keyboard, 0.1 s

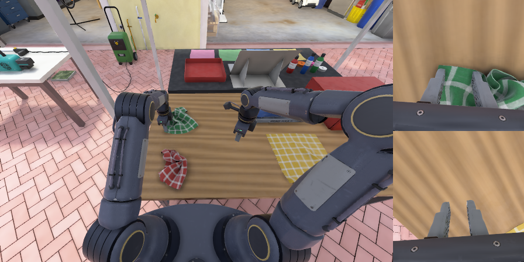R 195 541 396, -1 100 0, 50 0 87, 24. L -179 678 568, 0 100 0, 15 0 99, 39. Base. Head 0 52. Camera 693, 0 78 62, 100 0 0

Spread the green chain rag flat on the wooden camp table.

L> x3
